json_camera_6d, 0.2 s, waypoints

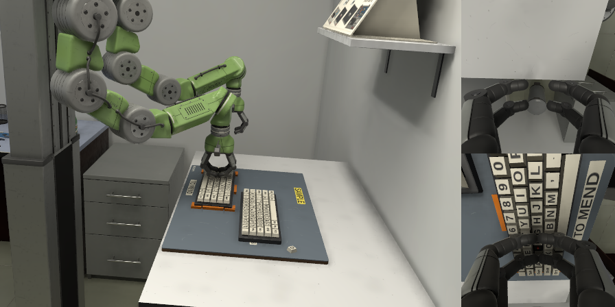R -41 70 1509, -6 89 45, -100 -8 2, 0, tips 18 -8 131, 18 7 131, -18 7 131, -18 -7 131. L -1 -82 1819, -7 93 36, -100 -8 2, 28, tips 18 22 130, 18 -22 131, -18 -22 131, -18 22 131. Base. Camera 575, 7 -95 -31
{"right": {"position": [-0.041, 0.070, 1.509], "rotation": [-0.054, 0.446, -0.894, -0.997, -0.077, 0.022], "gripper": 0.000, "thumb": [0.018, -0.008, 0.131], "index": [0.018, 0.007, 0.131], "middle": [-0.018, 0.007, 0.131], "ring": [-0.018, -0.007, 0.131]}, "left": {"position": [-0.001, -0.082, 1.819], "rotation": [-0.045, 0.353, -0.934, -0.997, -0.077, 0.019], "gripper": 0.028, "thumb": [0.018, 0.022, 0.130], "index": [0.018, -0.022, 0.131], "middle": [-0.018, -0.022, 0.131], "ring": [-0.018, 0.022, 0.131]}, "base": [0.000, 0.000, 0.000]}

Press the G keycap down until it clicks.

{"right": {"position": [-0.041, 0.071, 1.510], "rotation": [-0.054, 0.446, -0.894, -0.997, -0.076, 0.022], "gripper": 0.000, "thumb": [0.018, -0.006, 0.130], "index": [0.018, 0.002, 0.129], "middle": [-0.018, 0.002, 0.129], "ring": [-0.018, -0.003, 0.129]}, "left": {"position": [-0.001, -0.082, 1.819], "rotation": [-0.045, 0.353, -0.935, -0.997, -0.077, 0.019], "gripper": 0.028, "thumb": [0.018, 0.022, 0.131], "index": [0.018, -0.022, 0.131], "middle": [-0.018, -0.022, 0.131], "ring": [-0.018, 0.022, 0.131]}, "base": [0.000, 0.000, 0.000]}
